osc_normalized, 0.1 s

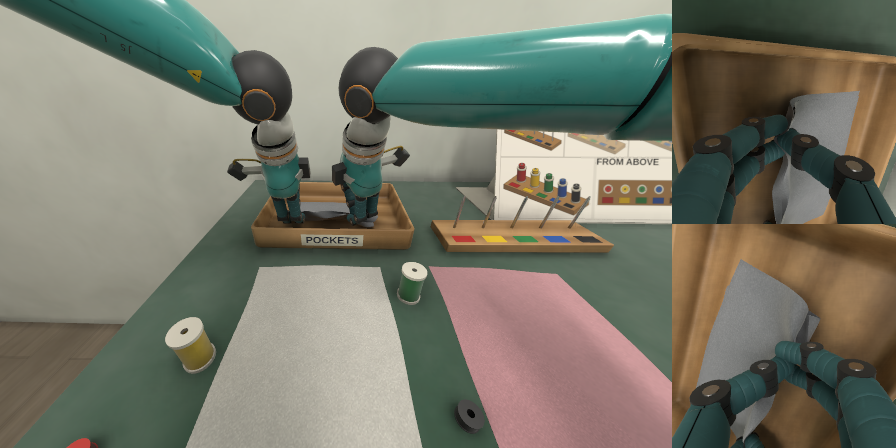R 590 -11 43, 42 3 -90, -80 -46 -39, 0, tips 0 -1 142, 12 1 143, -12 7 146. L 586 107 40, 42 0 -91, 91 5 42, 0, tips 0 3 146, 12 -5 147, -12 -5 147. Base. Head 3 32. Camera 198 5 259, 85 5 -53, 5 -100 0

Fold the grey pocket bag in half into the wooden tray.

[0.000, 0.000, 0.012, 0.000, 0.000, 0.000, 1.00, 0.000, -0.088, 0.037, 0.000, 0.069, 0.025, 0.000, 0.075, 0.025, 0.000, 0.000, 0.012, 0.000, 0.000, 0.000, 1.00, 0.000, 0.106, 0.050, 0.000, -0.087, 0.031, 0.000, -0.088, 0.037, 0.000, 0.000, 0.000, 0.000, 0.000]
